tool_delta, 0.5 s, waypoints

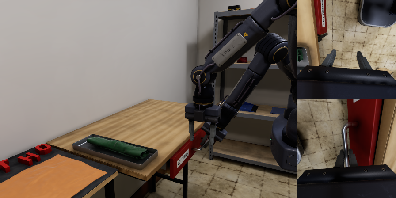R 264 491 1020, -41 87 26, -75 -48 45, 12. L 177 323 718, 0 100 1, 86 0 -51, 60. Base. Camera 1219, -1 24 97, 100 3 0

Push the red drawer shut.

R503516506499501499488 L500500499500500500500 B500500500
